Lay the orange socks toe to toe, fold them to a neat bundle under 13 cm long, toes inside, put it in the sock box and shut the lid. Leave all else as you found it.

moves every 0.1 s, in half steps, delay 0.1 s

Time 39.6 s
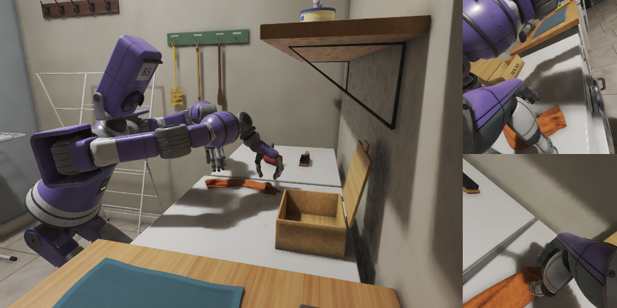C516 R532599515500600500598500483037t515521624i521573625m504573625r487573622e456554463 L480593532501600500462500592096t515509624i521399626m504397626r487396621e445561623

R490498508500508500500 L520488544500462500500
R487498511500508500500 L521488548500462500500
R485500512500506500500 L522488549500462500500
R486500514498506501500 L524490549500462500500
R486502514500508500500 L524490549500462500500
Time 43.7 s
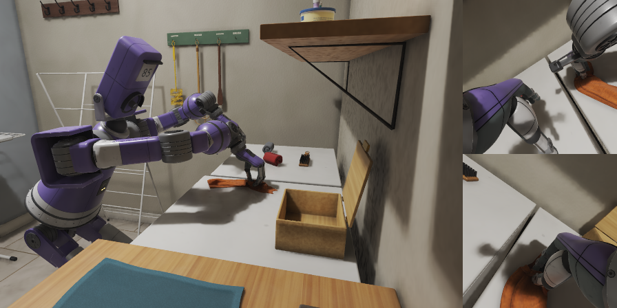C516 R521610524501600500594500465003t515535625i522552626m504554625r487552622e457560468 L497584570500600500401500515096t515509624i521399626m504397626r487396621e430561631

Rm500494499
hold
Rt501513497i499493498m500498499
Rt503530489i497484493m500494496
R497498499502498499500t506544477i496476487m501489493
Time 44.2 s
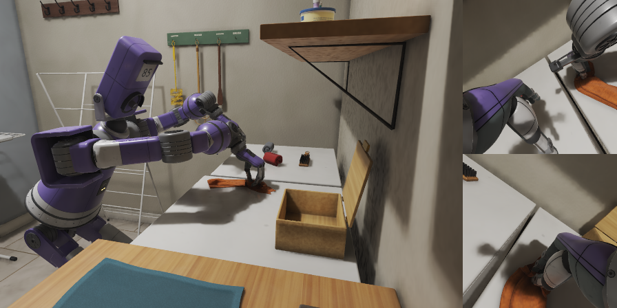C516 R521610524500600500594500465000t515535625i522549625m504550625r487547622e457560468 L497584570500600500401500515096t515509624i521399626m504397626r487396621e430561631

R499486496504494499500t507547473i495473485m501487492
R498466494507490495500
R495448498511486494500i495472484m502488493
R494428496514482491500
R494418494517480489500
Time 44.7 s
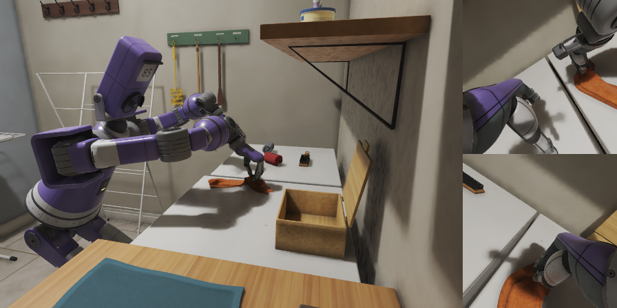C516 R520603524503600506596498473000t514537625i522550626m504549625r487547622e457557462 L497584570500600500401500515096t515509624i521399626m504397626r487396621e430561631

R493412492519476489500
R493414492520474491500
R495420493520474491500
R497424492520472491500
R497432492520472491500
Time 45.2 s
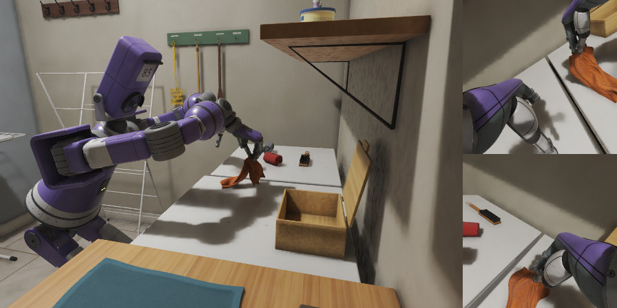C516 R519581522509597524599492493000t514537625i522550626m503549624r487547622e454551448 L497584570500600500401500515096t515509624i521399626m504397626r487396621e430561631

R499432492520472491500
R498442494516476492500
R498450494514480493500
R499464496511486494500
R501474496507490495500
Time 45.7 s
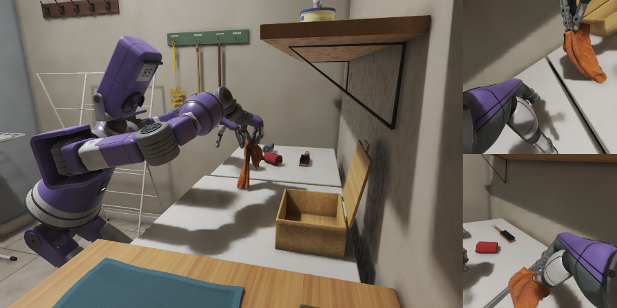C516 R519566521509591540598484513000t514537624i522550626m503549624r487547622e451550439 L497584570500600500401500515096t515509624i521399626m504397626r487396621e430561631

R501486497504494499500
R500496500
hold
hold
hold
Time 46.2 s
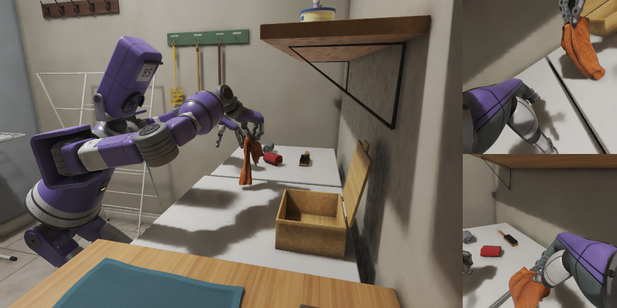C516 R519563521509590543597483516000t514537624i522550626m503549624r487547622e451551438 L497584570500600500401500515096t515509624i521399626m504397626r487396621e430561631

hold
hold
hold
R498502501499500498500
R489508500500500494500
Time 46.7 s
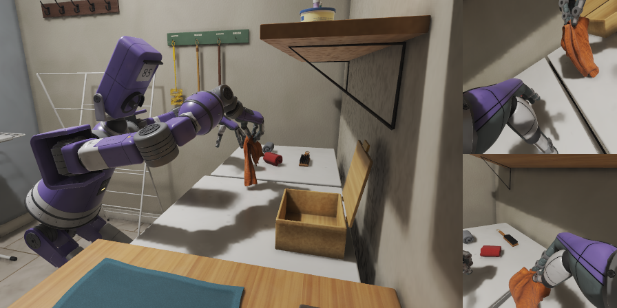C516 R519563521509590543597483516000t514537624i522550626m503549624r487547622e451551438 L497584570500600500401500515096t515509624i521399626m504397626r487396621e430561631

R475516496502500489500
R459528491505500483500
R447536489503500480500
R435540489502500482500
R431536491
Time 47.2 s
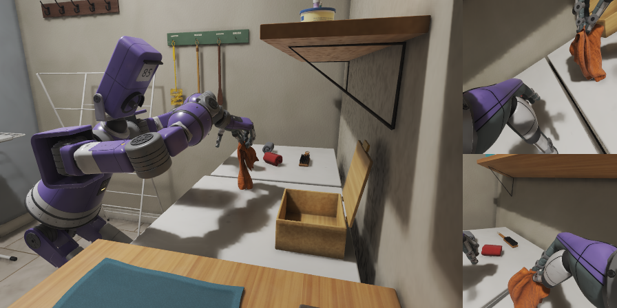C516 R510569519521587544594470515000t514537624i522550626m503549624r487547622e447555429 L497584570500600500401500515096t515509624i521399626m504397626r487396621e430561631

R430540489501500497500
R435542489
R440550487499498504500
R447554487498498511500
R450560486497500516500
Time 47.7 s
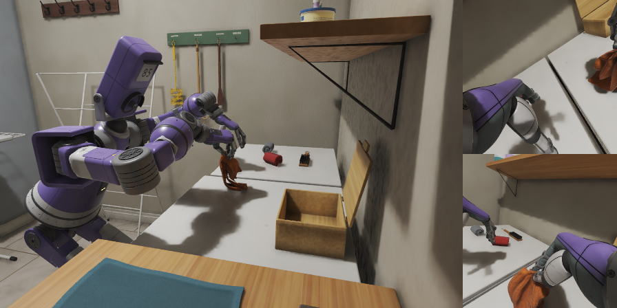C516 R493580516522587545594468515000t514538624i522550626m503549624r487547622e442562419 L497584570500600500401500515096t515509624i521399626m504397626r487396621e430561631

R455560486498500518500
R475548490495500521500
R495532493494500524500
R510518499492500526500
R517512500493498528500
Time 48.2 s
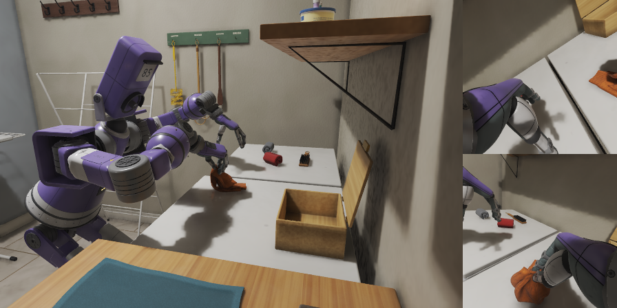C516 R486592514507591542598486516000t514537624i522550626m503549624r487547622e440566417 L497584570500600500401500515096t515509624i521399626m504397626r487396621e430561631

R524504502493498528500
R526502501494500525500
R529502503494500525500
R530504502492500526500
R530504502492500526500
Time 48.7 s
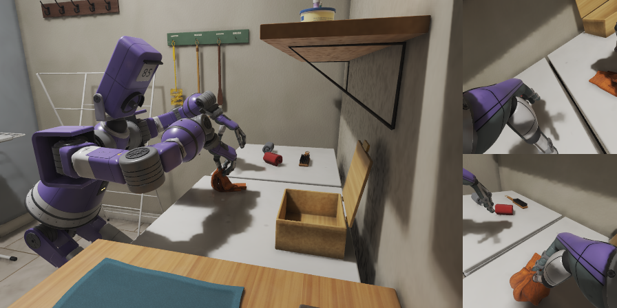C516 R491594514484592536598510517000t514537624i522550626m503549624r487547622e445563423 L497584570500600500401500515096t515509624i521399626m504397626r487396621e430561631

R530508502492500526500
R530512502494500525500
R533516503492500526500
R534520505492500526500
R534524505494500524500
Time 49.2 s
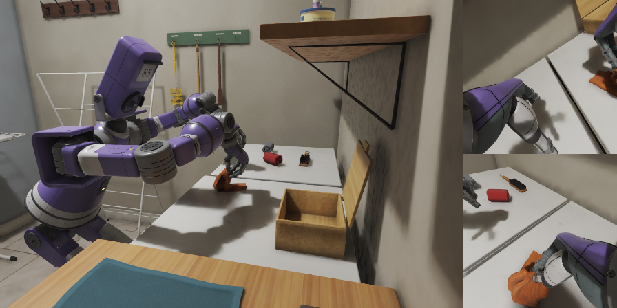C516 R499596514463588530593534515000t514537624i522550626m503549624r487547622e450561434 L497584570500600500401500515096t515509624i521399626m504397626r487396621e430561631

R533528503494498525500
R533528503494498525500
R531526504494500524500
R529526504493500522500
R524522502494500519500
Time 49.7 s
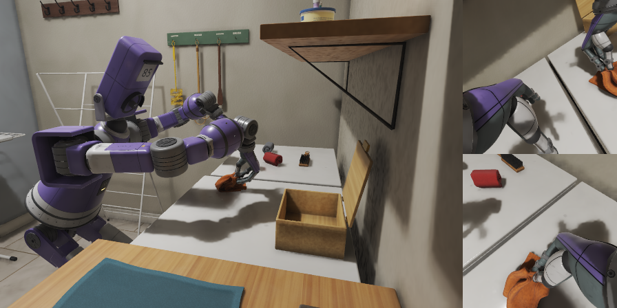C516 R506602515444579525583554514000t514537624i522550626m503549624r487547622e456563449 L497584570500600500401500515096t515509624i521399626m504397626r487396621e430561631

R520518501495500517500t507544474e506492564
R515512501498500511500t505533483i497482490m501495496r500505500
R511506500498500507500t502509495i499501498m501508500r500511500
R506506500t501491500i499515501m500517501r500515500
R502502499498500501500t501487501i499516500m501517502r500516500
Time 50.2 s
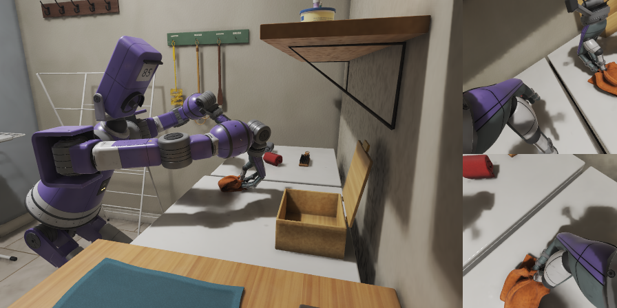C516 R510606516435572523575564513000t514539623i522553625m503554624r487555622e457562464 L497584570500600500401500515096t515509624i521399626m504397626r487396621e430561631

Rt501485501i499515499m501512501r500510500
R500500500t500493500i500506499m501504500
Rt500499500i500501500
Ri500498501m500499500
hold
R503494501501500496500i500499500
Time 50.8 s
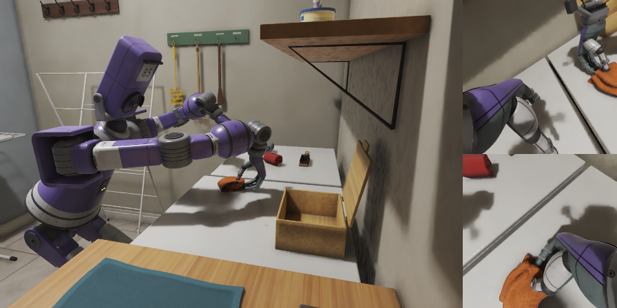C516 R510606516435572522576564512027t515526624i521568625m504568625r487567622e457562466 L497584570500600500401500515096t515509624i521399626m504397626r487396621e430561631

R507486502501500491500
R514472497502500482500
R520460491504500475500
R523454481500498470500
R523456470495494468500
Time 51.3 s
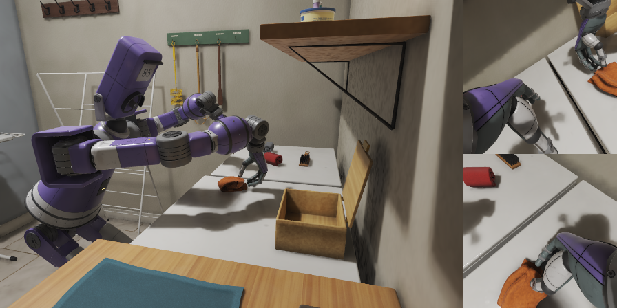C516 R513600515445580523584553513025t515527624i521567625m504567625r487567622e456558458 L497584570500600500401500515096t515509624i521399626m504397626r487396621e430561631

R521458458490492465500 L501500496
R517458447487492464500 L500502489
R502456435488494466500 L502502476500496500500
R484458425489496470500 L504504463500492500500
R462462418491496476500 L506504447500488500500
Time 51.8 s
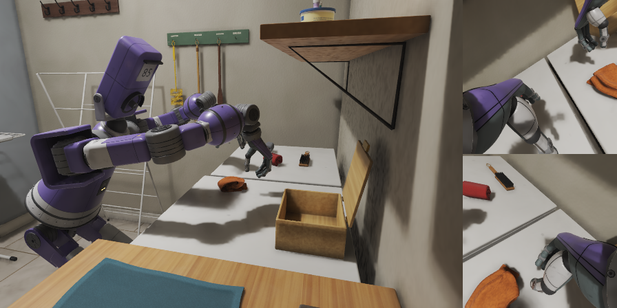C516 R518591503469594514594529515025t515527624i521567625m504567625r487567622e453552445 L497584567500600500401500514096t515509624i521399626m504397626r487396621e432561630

R446464415491498482500 L507506438500486500500
R435466415493498486500 L508506433500484500500e563482456
R431468414493498486500 L509506429500484500500e566476447
R430468412492498484500 L507506425500484500500
R434470415493498486500 L508508427500486500500
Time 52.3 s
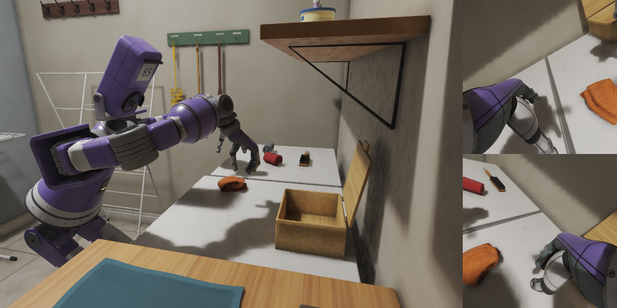C516 R506581481487599506598512515025t515527624i521567625m504567625r487567622e439548419 L499586552500600500400500502096t515509624i521399626m504397626r487396621e447557621

R439472424493498487500 L506508434500486500500
R447478434494498489500e432496446 L505506443500488500500
R458482449495500491500 L505504456500490500500
R473486465496500495500 L504502469500494500500
R485492482 L503502484
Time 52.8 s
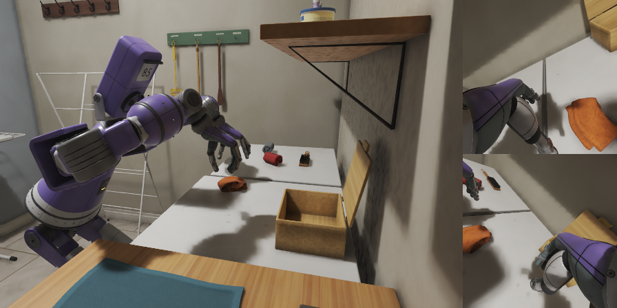C516 R491575462500600501599500516025t515527624i521567625m504567625r487567622e420548401 L501587535500600500401500490096t515509624i521399626m504397626r487396621e461554605

R495498491
R499500498500500500500 L500500500
hold
hold
L497504491500502500500
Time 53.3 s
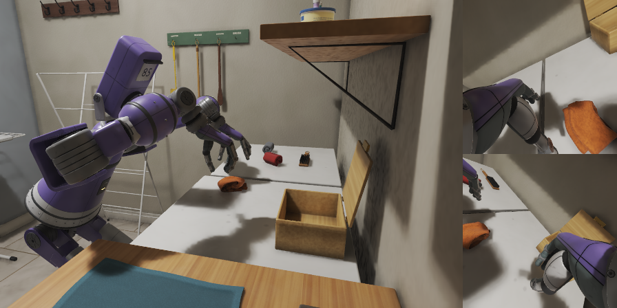C516 R490574460500600500599500516025t515527624i521567625m504567625r487567622e419548401 L501588534500600500401500489096t515509624i521399626m504397626r487396621e462553605

L493508479500504500500
L487516462500508500500e514500480
L482524449500512500500e519498470
L480530439500514500500
L480536437500516500500
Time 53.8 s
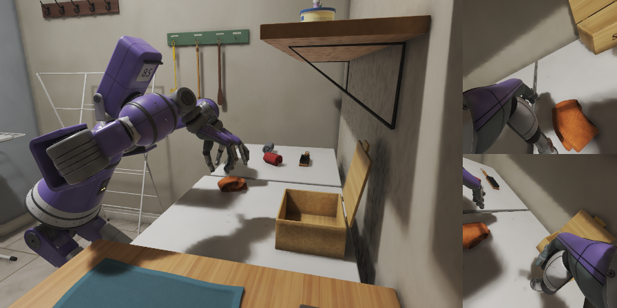C516 R490574460500600500599500516025t515527624i521567625m504567625r487567622e419548401 L498591525500600500400500496096t515509624i521399626m504397626r487396621e464553600

L483546453500512500500
L490552472
L495556487
L499552496
L500544500e501516502
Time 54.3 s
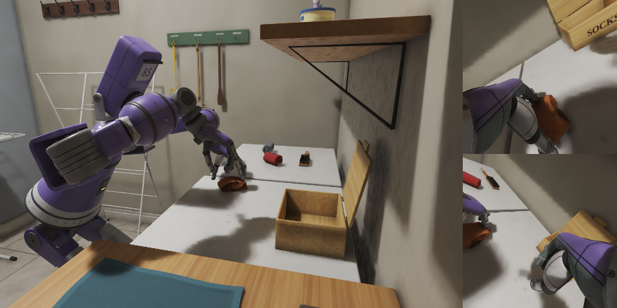C516 R490574460500600500599500516025t515527624i521567625m504567625r487567622e419548401 L495605517500600500400500502096t515509624i521399626m504397626r487396621e469560593

L501536502t500498501m500501500r500502500
L500526500t500492501i500504500m500506500r500507500
L498522501t500487501i500509500m500511500r500512500
L498516501t500490500m500512500r500512500
Li500507499m500513500r500512500
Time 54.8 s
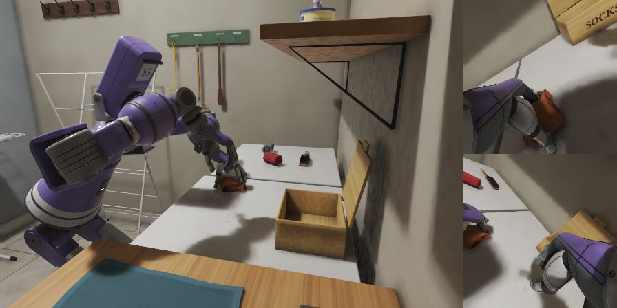C516 R490574460500600500599500516025t515527624i521567625m504567625r487567622e419548401 L495610516502600500400502502081t515499626i521403626m504403625r487406621e469562593

L498512501501502504500t500496498i500509499m500513500r500512500
Lt500491499i500511500m500513501r500512500
Lt500489500i500512500m500512501r500512500
Lt500488500i500513500m500512501r500512500
Lt500489500i500512500m500511501r500510500
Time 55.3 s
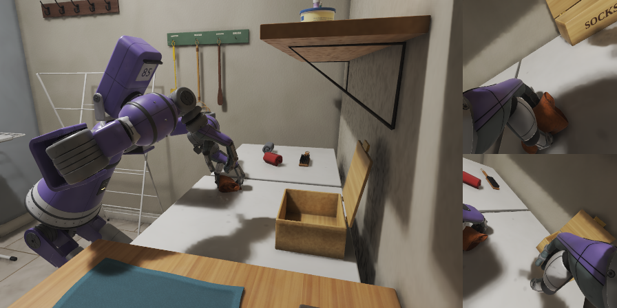C516 R490574460500600500599500516025t515527624i521567625m504567625r487567622e419548401 L495610516502600500400502503055t515488624i521417625m504419624r487424622e469562593

Lt500490500i500512500m500511501r500505500
Lt500491500i500510500m500509501r500503500
Lt501489498i500507499m501502500r500499500
Lt503471491i500516496m501507499r500503500
Lt505458481i499525491m501512497r500504500
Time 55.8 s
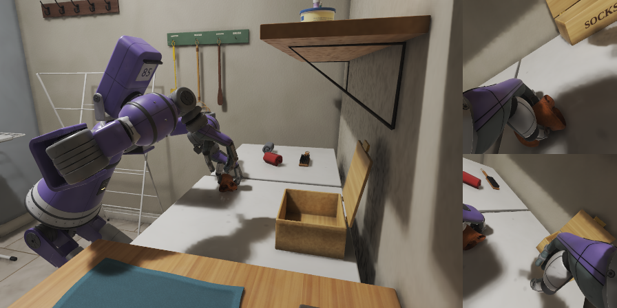C516 R490574460500600500599500516025t515527624i521567625m504567625r487567622e419548401 L495610516502600500400502503027t515473624i521432625m504431624r487432622e469562593

Lt504465483i499522492
Lt503473488i499519494r500504500
Lt502480492i500516495m500508498r500503500
Lt501487495i500512497m500506499r500504500
Lt501494498i500508498m500504500
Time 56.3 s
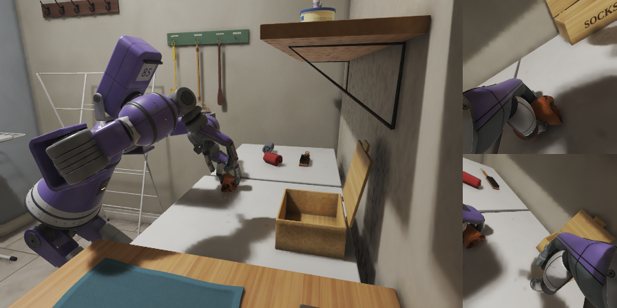C516 R490574460500600500599500516025t515527624i521567625m504567625r487567622e419548401 L495611516501600500400501503014t516464622i520436624m504435624r487437622e469562593

Lt500502501i500503500m500502501
Lt500502501i500502500r500502500
Lt500503501i500500501m500500501
hold
hold
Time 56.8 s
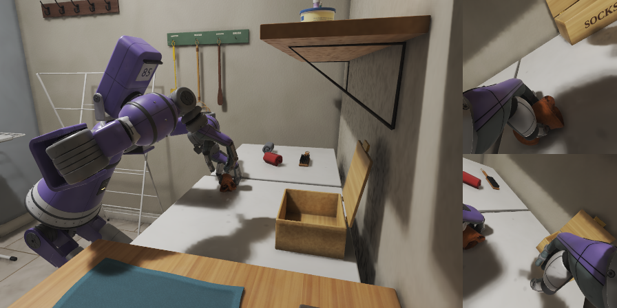C516 R490574460500600500599500516025t515527624i521567625m504567625r487567622e419548401 L495611516501600500400501503022t515473624i521436625m504436624r487440622e469562593

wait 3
L499498503
L499486503
L500470500
L502454499
L506440500
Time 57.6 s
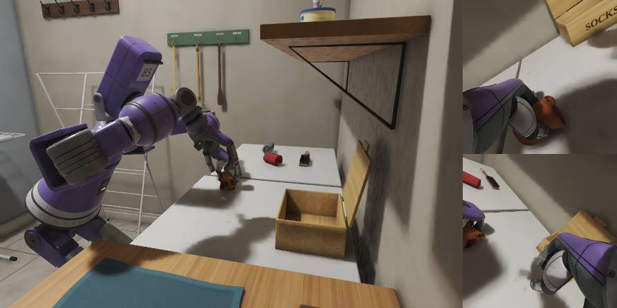C516 R490574460500600500599500516025t515527624i521567625m504567625r487567622e419548401 L495607517500600500400500503024t515473624i521435626m504435625r487440622e469561594

L515432499e497464499
L525426499e498462494
L531426497e497464492
L533430499e497466492
L532440499
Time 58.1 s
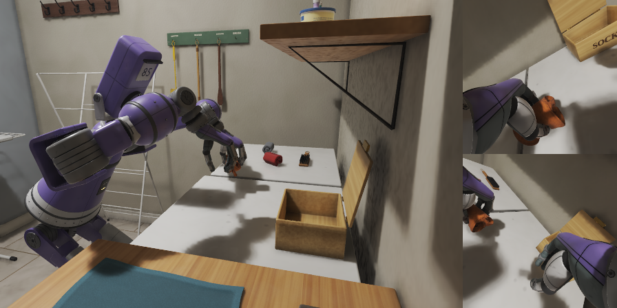C516 R490574460500600500599500516025t515527624i521567625m504567625r487567622e419548401 L500589516500600500400500503024t515473624i521435626m504435625r487441622e469553592

R500500500 L523454500
L515470499
L508484499
hold
L500500500
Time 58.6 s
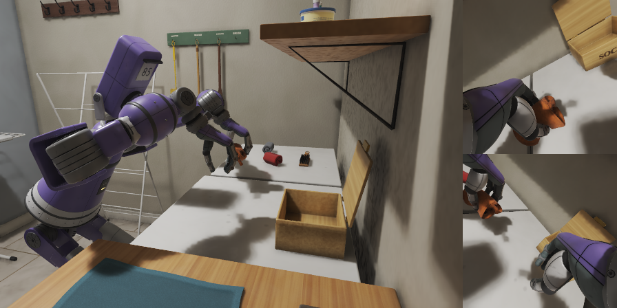C516 R490574460500600500599500516025t515527624i521567625m504567625r487567622e419548401 L505580516500600501400500503024t515473624i521435626m504435625r487441622e468548590

L500500500
hold
B501497496
B504490489
B507482480
L500500494500500500500 B511475472
L500500496 B513470466
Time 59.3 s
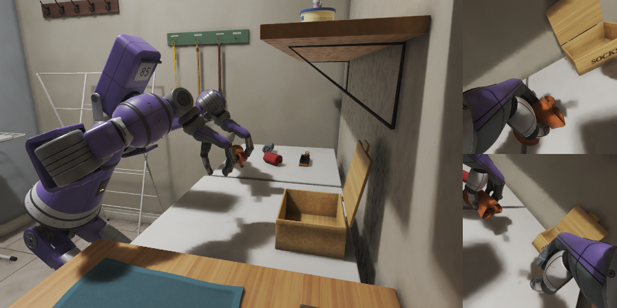C516 R488574451500600500599500512025t515527624i521567625m504567625r487567622e416548396 L506580507500600500400500507024t515473624i521435626m504435625r487441622e471548584

B514466461
B514465460
B514466461
B513469465
B511474470
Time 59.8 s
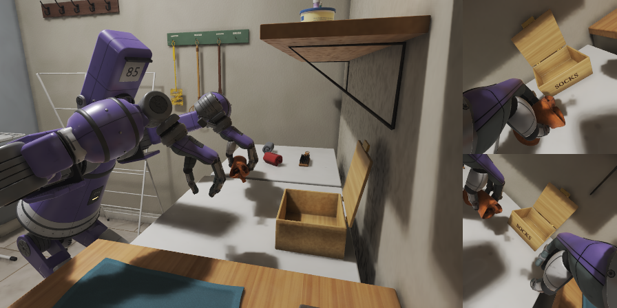C516 R480574413500600500600500497025t515527624i521567625m504567625r487567622e400548368 L506580466500600500402500521024t515473624i521435626m504435625r487441622e483548545

B508481478
B504489487
hold
hold
hold
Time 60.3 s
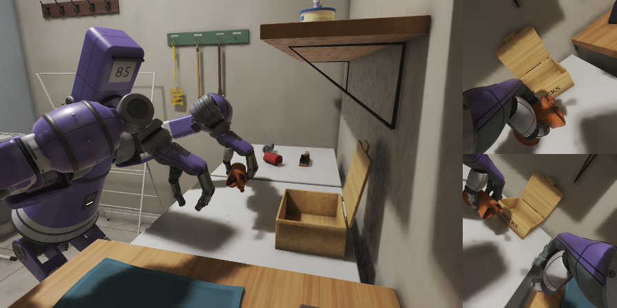C516 R477574403500600500600500493025t515527624i521567625m504567625r487567622e394548361 L504580454500600500403500525024t515473624i521435626m504435625r487441622e485548535

hold
hold
hold
hold
L515500493
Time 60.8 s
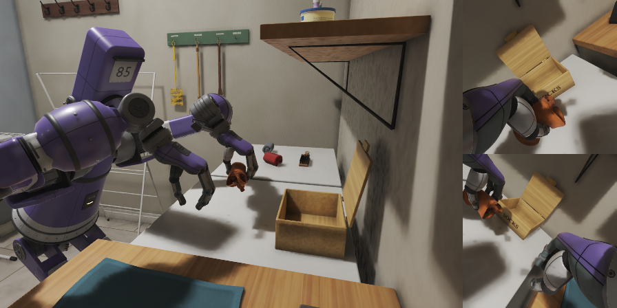C516 R477574403500600500600500493025t515527624i521567625m504567625r487567622e394548361 L504580454500600500403500525024t515473624i521435626m504435625r487441622e485548535

L531498485499500498500
L553498475
L569496467500502496500
L587496461498502494500
L598496453498502494500e503498453
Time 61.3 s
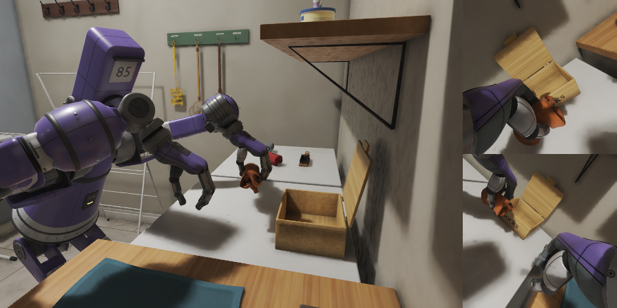C516 R477574403500600500600500493025t515527624i521567625m504567625r487567622e394548361 L516579449502600500404502526024t515473624i521435626m504435625r487441622e486549531

L603498453498502494500
L599496455497502492500
L592498458497502492500
L587500458
L573512465
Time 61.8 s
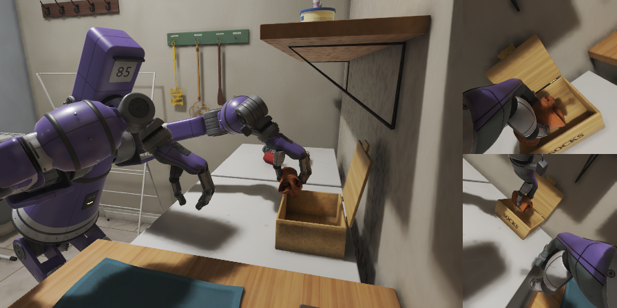C516 R477574403500600500600500493025t515527624i521567625m504567625r487567622e394548361 L541579438506600499404506528024t515473624i521435626m504435625r487441622e487550515

L563528472499502503500
L543544482502502506500
L527558490502500511500
L512568497
L506568498e505524504
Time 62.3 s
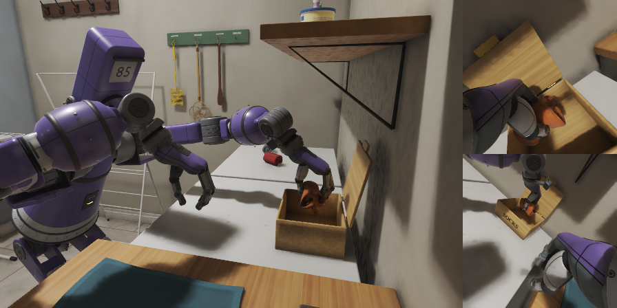C516 R477574403500600500600500493025t515527624i521567625m504567625r487567622e394548361 L553589432500600500404500528024t515473624i521435626m504435625r487441622e485554500

L503564501e508524509
L500556500500500500500
L500550500
L500540500
L500530500t500504500i500495500m500495500r500493501
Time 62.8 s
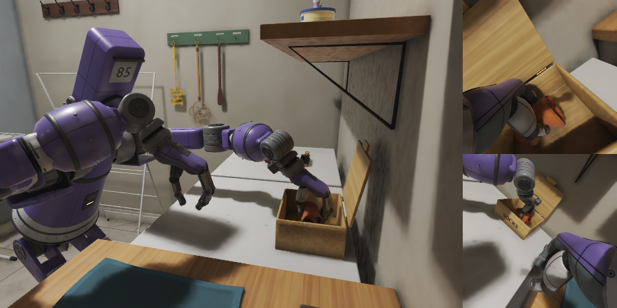C516 R477574403500600500600500493025t515527624i521567625m504567625r487567622e394548361 L553603432500600500404500528024t515473624i521435626m504435625r487441622e486561501

L500522500t499514501i500485501m500484501r500481501
Lt500520500i500479500m500481501r500475500
L500504500t500517500i500483500m500483500r500482499
Li500491499r500488499
Lr500494499
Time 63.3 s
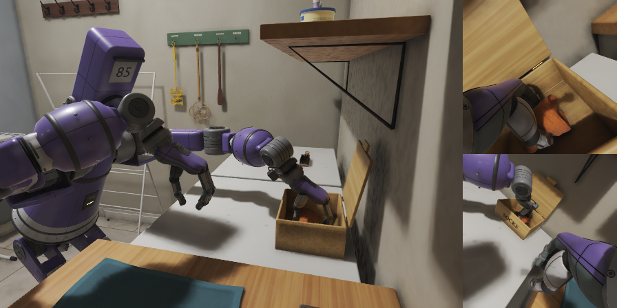C516 R477574403500600500600500493025t515527624i521567625m504567625r487567622e394548361 L553607432500600500404500528065t515493625i521413626m504414626r487416622e486563502

hold
hold
L500488500
L500474500
L500458500501500497500
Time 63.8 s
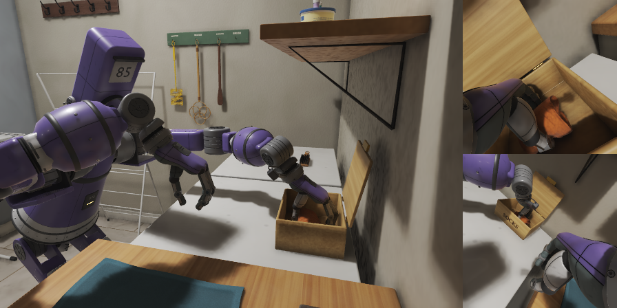C516 R477574403500600500600500493025t515527624i521567625m504567625r487567622e394548361 L553606432500600500404500528069t515496625i521412626m504412626r487411621e486563502

L500448500
L500436500498500497500
L499426498497500495500
L500422500497500488500
L498426501495500482500e501466523
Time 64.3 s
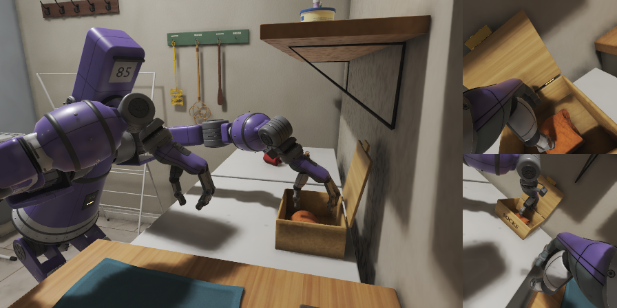C516 R477574403500600500600500493025t515527624i521567625m504567625r487567622e394548361 L553590432504600499404504528069t515496625i521412626m504412626r487411621e486557502

L500438500492500477500e503472534
L500454500492500477500
L500464500493500478500
L500472500495500482500
L500478500497500488500
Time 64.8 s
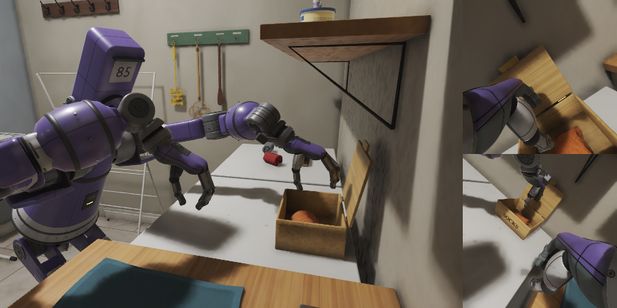C516 R477574403500600500600500493025t515527624i521567625m504567625r487567622e394548361 L554577432523597493407524527069t515495625i521412626m504412626r487411621e486551508

L500486500497500492500
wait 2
L500500500
hold
L500498500t500499500i500502500m500503500r500503500
L500494500498500494500t500494500i500508500m500508500r500509500
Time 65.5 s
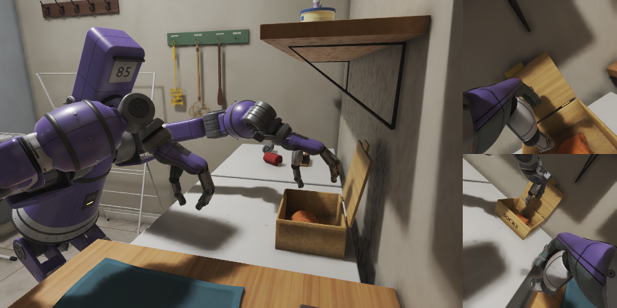C516 R477574403500600500600500493025t515527624i521567625m504567625r487567622e394548361 L554574432528596492408529527069t515495625i521412626m504412626r487411621e487550510

L500486500498500489500t500490500i500511500m500512500r500512500
L499476503495500482500t500490500i500511500m500512500r500512500
L499466503492500477500t500491500i500505500m500506500r500505500
L499460503490500470500t500491500i500505500m500505500r500505500
L502456503491500468500t500497499i500505499m500503499e500492526
